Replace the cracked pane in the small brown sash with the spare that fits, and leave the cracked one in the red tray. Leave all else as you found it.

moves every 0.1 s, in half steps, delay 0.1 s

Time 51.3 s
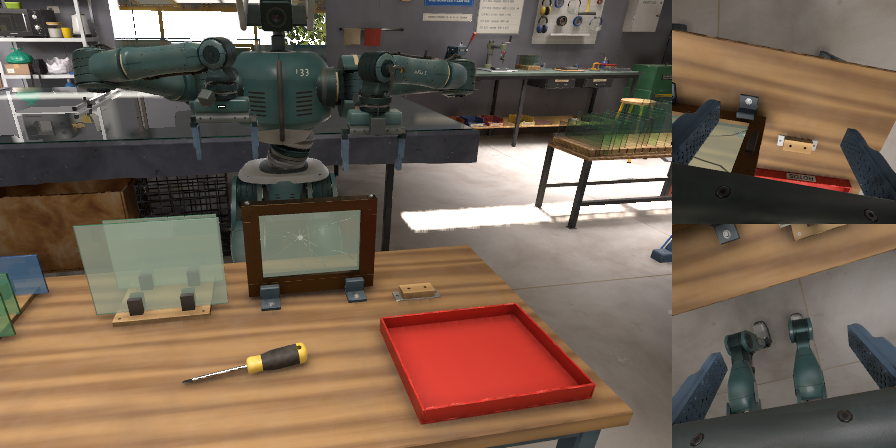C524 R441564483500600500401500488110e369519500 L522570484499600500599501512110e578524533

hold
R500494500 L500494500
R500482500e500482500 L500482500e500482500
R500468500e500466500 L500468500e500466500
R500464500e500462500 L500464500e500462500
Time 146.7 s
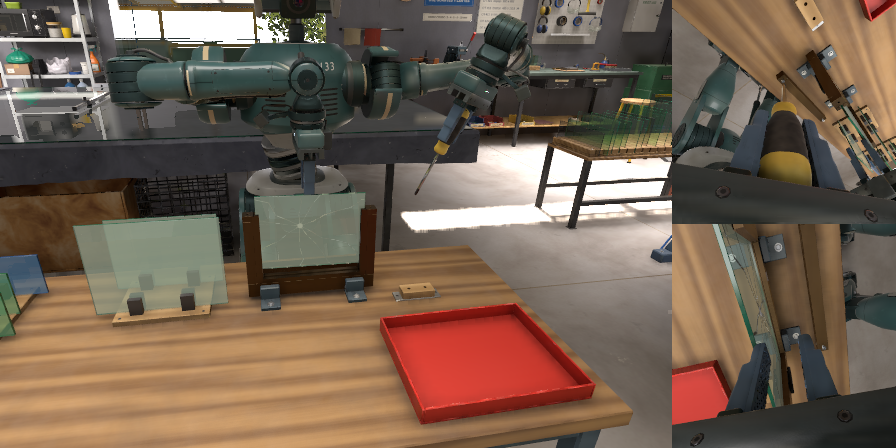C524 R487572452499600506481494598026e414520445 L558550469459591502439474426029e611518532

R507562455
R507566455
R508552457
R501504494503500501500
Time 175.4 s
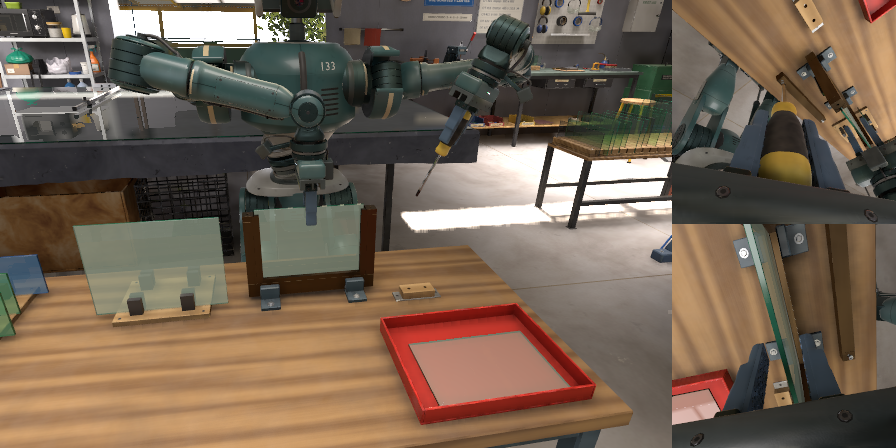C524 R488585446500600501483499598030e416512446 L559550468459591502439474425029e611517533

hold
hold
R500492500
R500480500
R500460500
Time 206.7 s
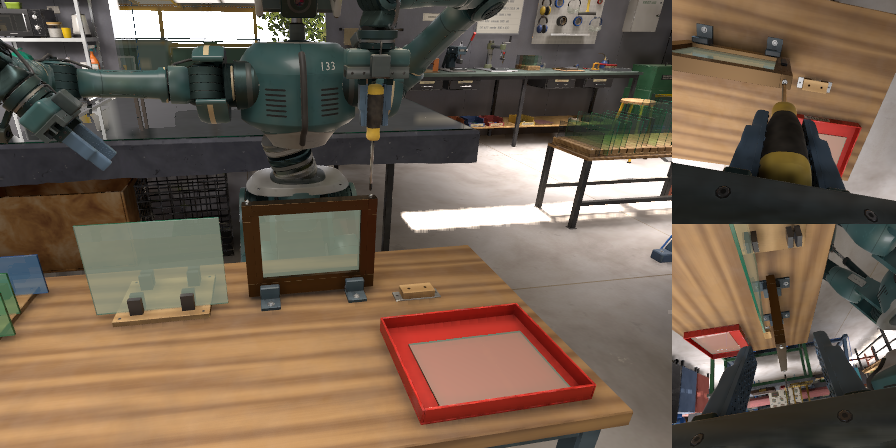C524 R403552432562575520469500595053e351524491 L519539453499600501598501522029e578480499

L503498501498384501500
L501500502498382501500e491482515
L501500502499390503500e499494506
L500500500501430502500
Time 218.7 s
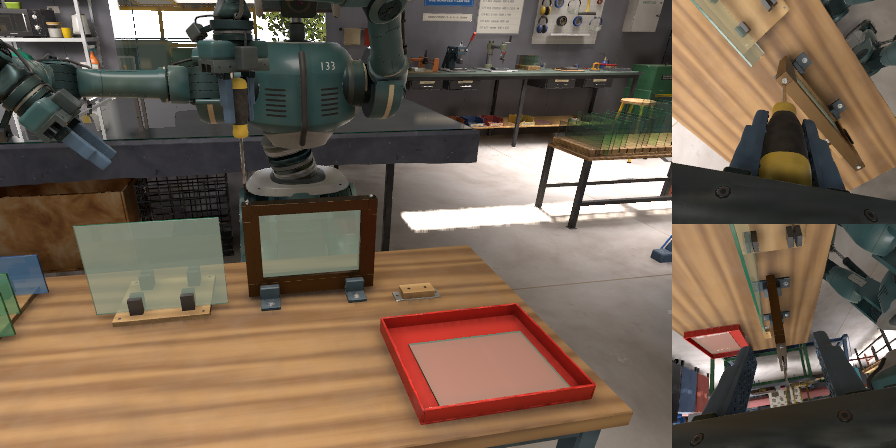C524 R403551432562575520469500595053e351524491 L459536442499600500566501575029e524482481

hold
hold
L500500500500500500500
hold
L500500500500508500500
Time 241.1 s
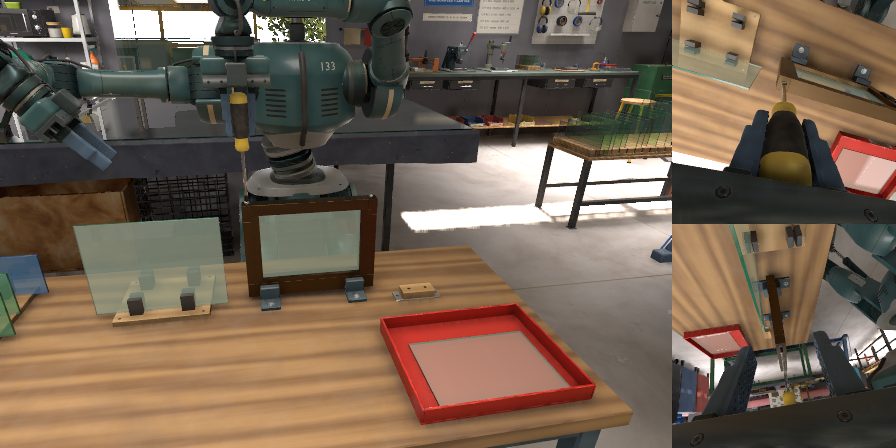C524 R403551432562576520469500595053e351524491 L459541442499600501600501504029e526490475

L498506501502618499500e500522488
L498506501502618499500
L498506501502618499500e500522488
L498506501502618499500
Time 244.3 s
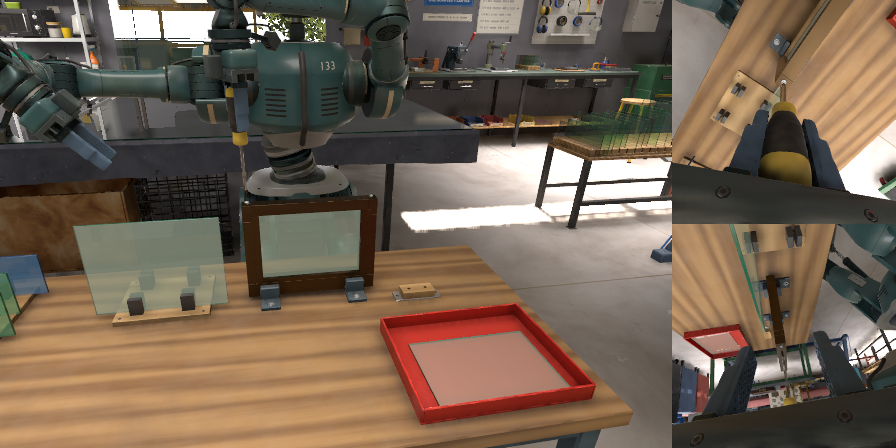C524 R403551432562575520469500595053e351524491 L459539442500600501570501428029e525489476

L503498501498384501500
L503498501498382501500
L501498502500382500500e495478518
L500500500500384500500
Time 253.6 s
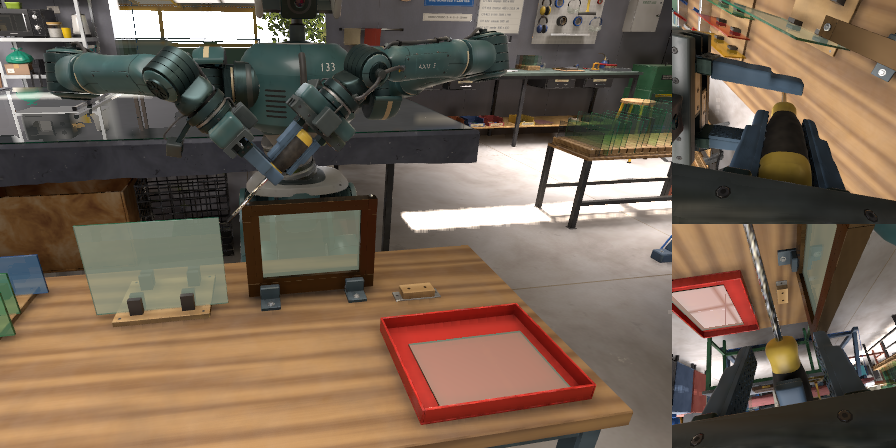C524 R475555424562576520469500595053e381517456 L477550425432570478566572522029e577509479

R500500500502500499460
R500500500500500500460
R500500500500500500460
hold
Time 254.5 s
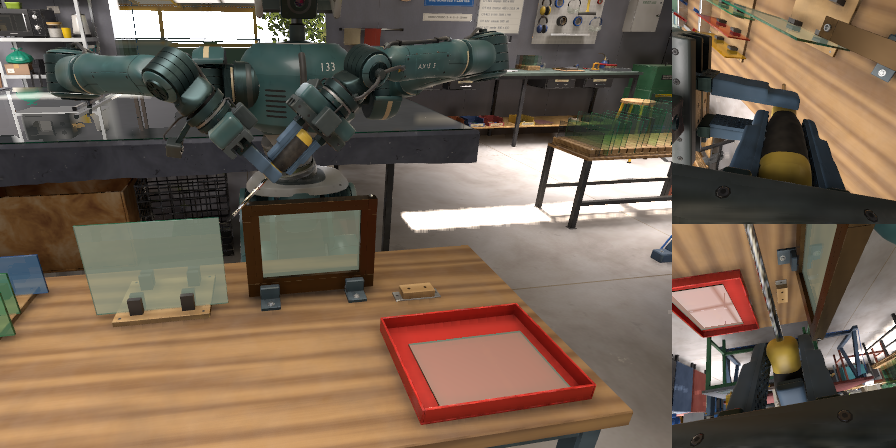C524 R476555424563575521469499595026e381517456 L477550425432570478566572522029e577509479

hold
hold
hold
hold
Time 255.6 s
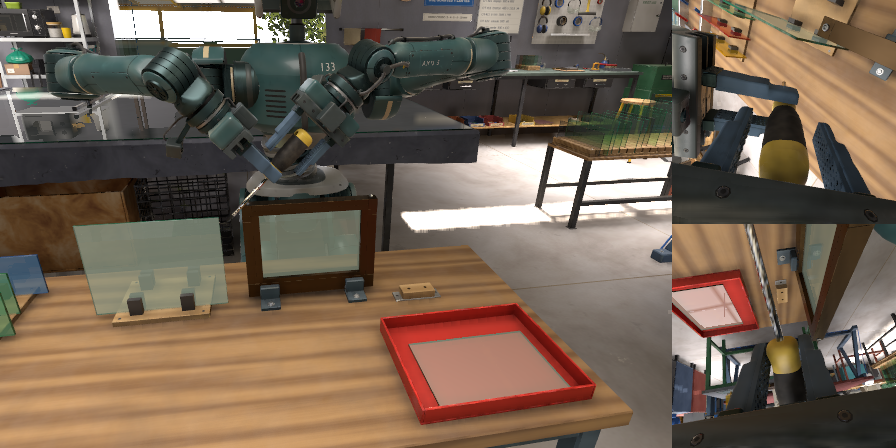C524 R475555424563575521469499595026e381517456 L481546426432570478566572522056e581508483

L558440520e539482539
R500506496498500501500 L558440520e538484540
R498516489497500507500 L557440518e531486537
R495536477496500512500 L548454514e524492530
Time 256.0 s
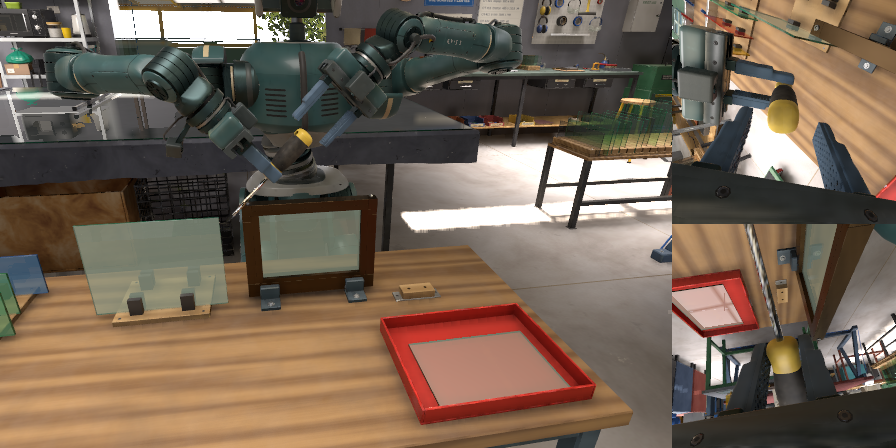C524 R475555423562575521469500595026e382517456 L492535430432569477566572522056e587506489

R494558461493500522500 L533466510e516494521
R490582447491502530500 L518482505
R488598434488502534500
R487606428486502538500
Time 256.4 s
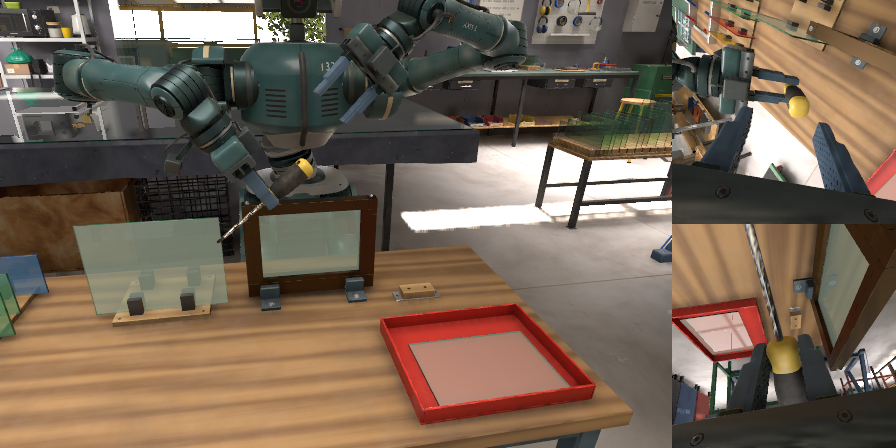C524 R474567416551585517470499595026e388517453 L499528432432570478566572522056e591504494

R485608426486500540500
R485606426486500540500 L500500500
R485608426486502540500
R486610430486502538500
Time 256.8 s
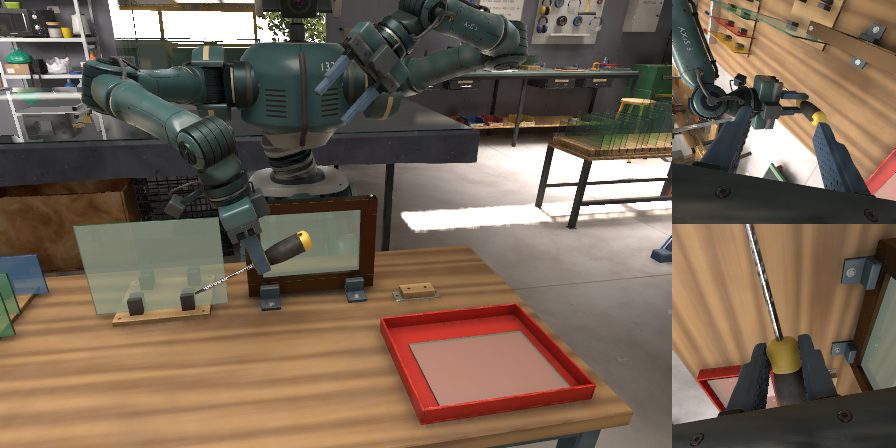C524 R470593398521597508470499595026e410524445 L500527432432570478566572522056e591504494

R488610441487500532500
R492606458491500523500
R496596479
R498576494
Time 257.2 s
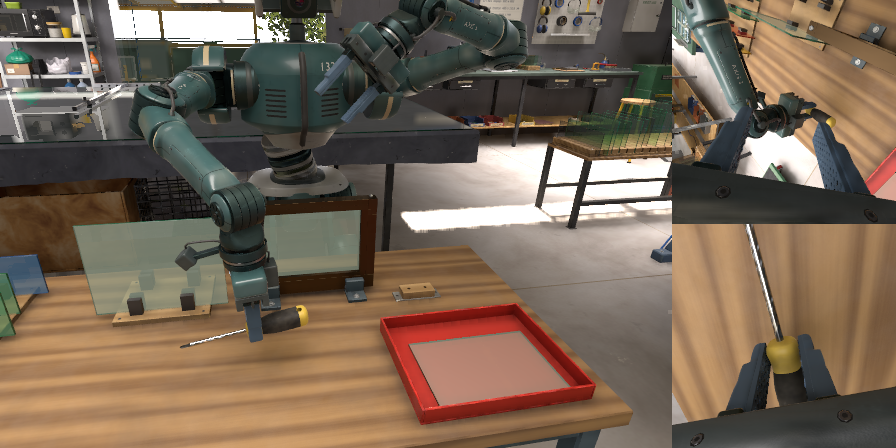C524 R468613388502600501470499595026e424534444 L500527432432570478566572522056e591504494

R500552500
R502534499
R500524500
R500516500
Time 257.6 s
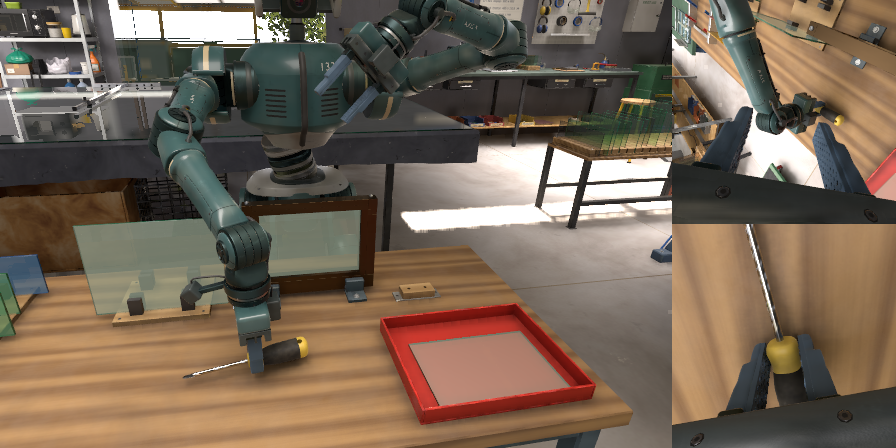C524 R468626387501600500470500595026e430544445 L499527432432570478566572522056e591504494

hold
hold
R500500500
R500500500
R500500500500500500530
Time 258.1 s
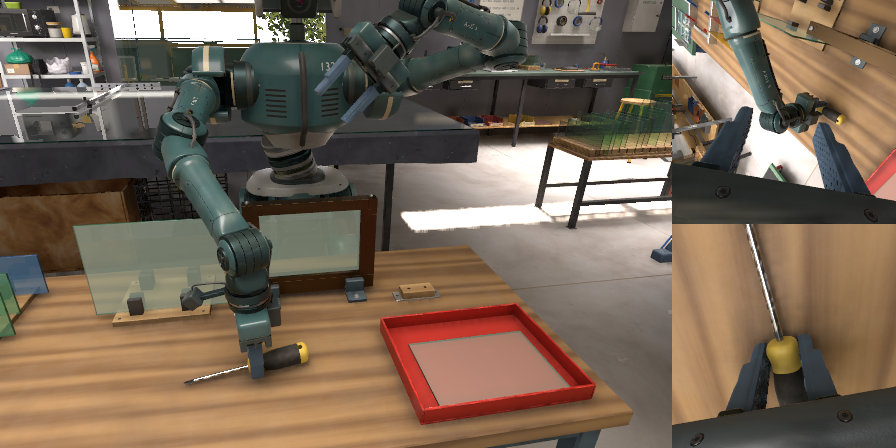C524 R468627387501600500470500596026e430544446 L499527432432570478566572522056e591504494

hold
hold
hold
hold
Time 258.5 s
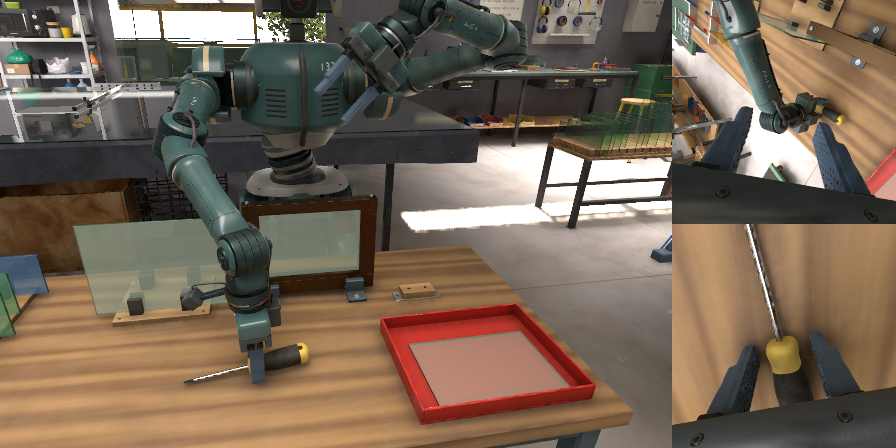C524 R468627387501600500470500596056e430544446 L499527432432570478566572522056e591504494

hold
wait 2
R500494500
R500480500
R500458500500500500504
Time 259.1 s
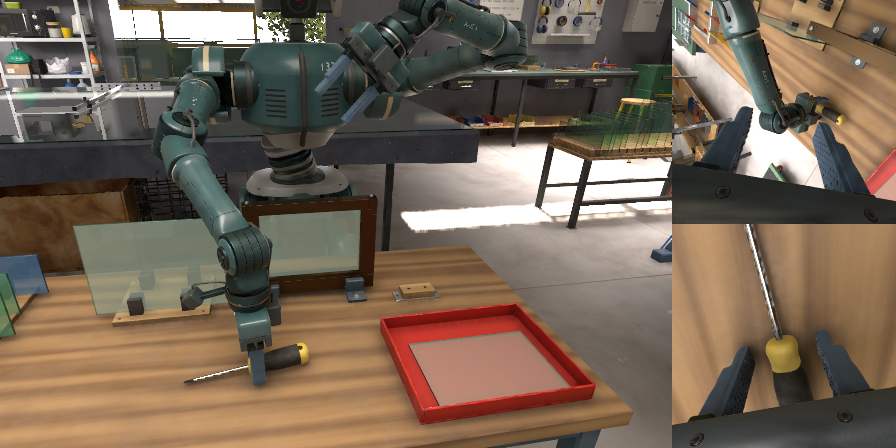C524 R468627387501600500470500595056e430544445 L499527432432570478566572522056e591504494

R500432500e482444490
R498410501501500502505e477432494
R497396499e475436495
R500396500500500500503
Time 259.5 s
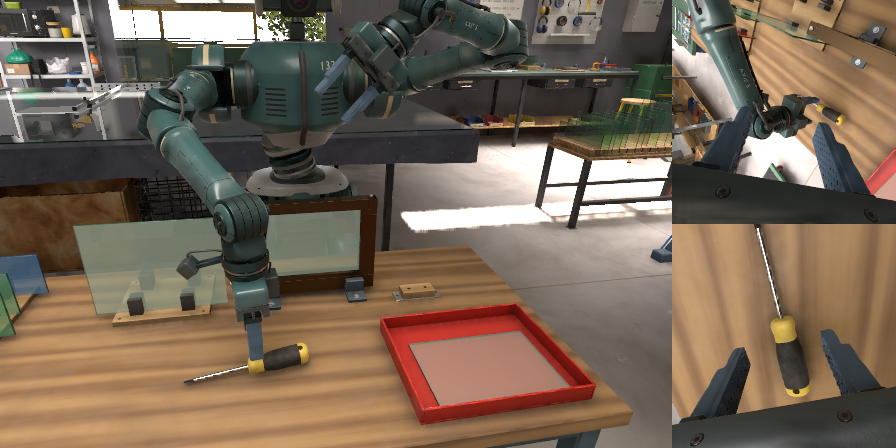C524 R468611387500600500470500596066e426534444 L499527432432570478566572522056e591504494

R500404500
R500420500
R498448501
R500472500
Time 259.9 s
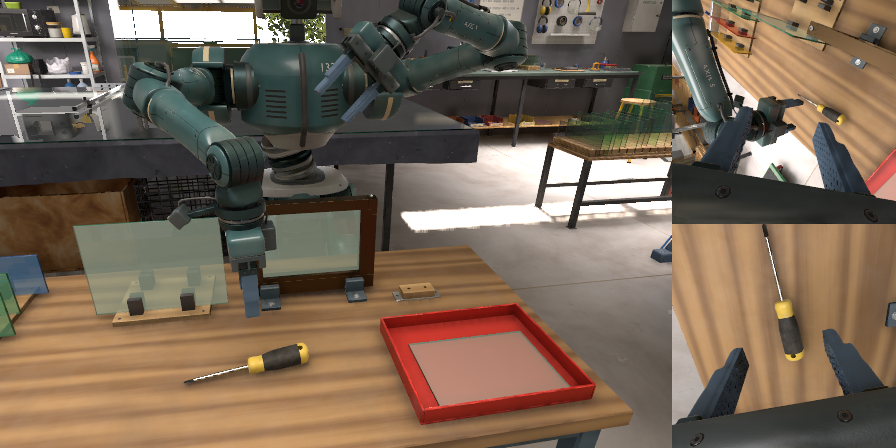C524 R468592387500600500471500596069e421523444 L499527432432570478566572522056e591505494

R500490500
hold
hold
hold
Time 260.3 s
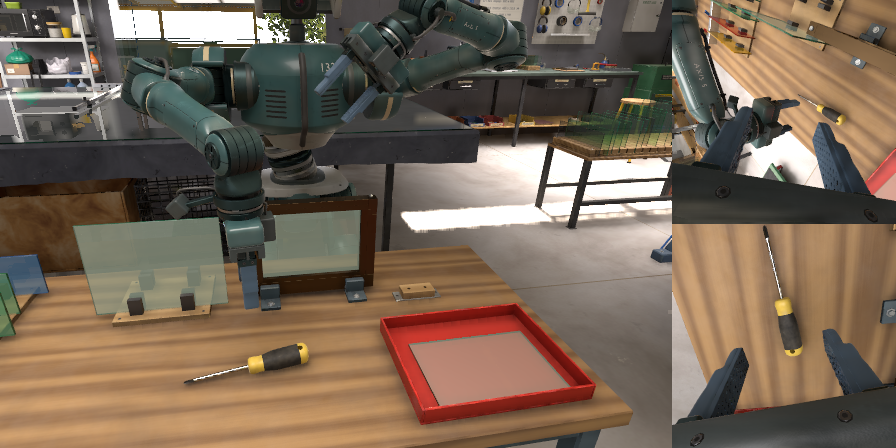C524 R468590387500600500471500596069e421521444 L499527432432570478566572522056e591505494

hold
hold
hold
hold
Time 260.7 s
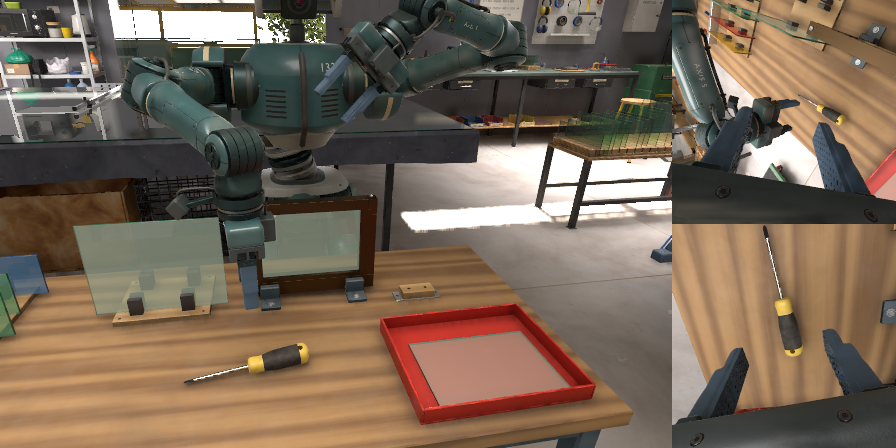C524 R468590387500600500471500596069e421521444 L499527432432570478566572522056e591505494

hold
hold
hold
hold
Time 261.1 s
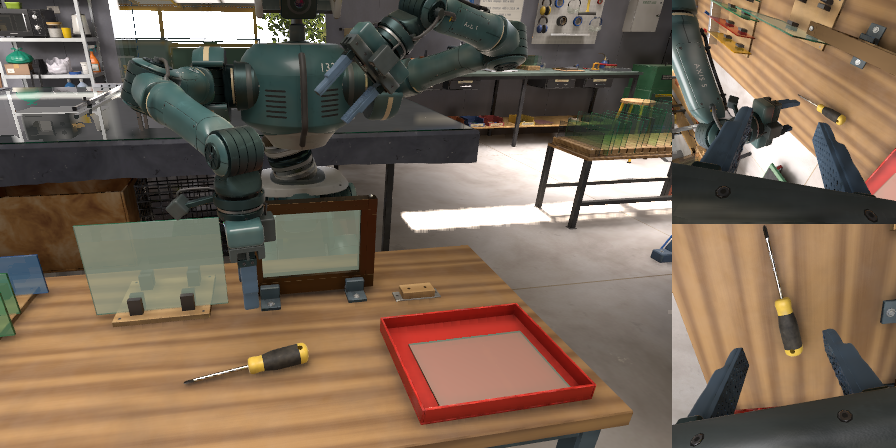C524 R468590387500600500471500596069e421521444 L499527432432570478566572522056e591505494

done
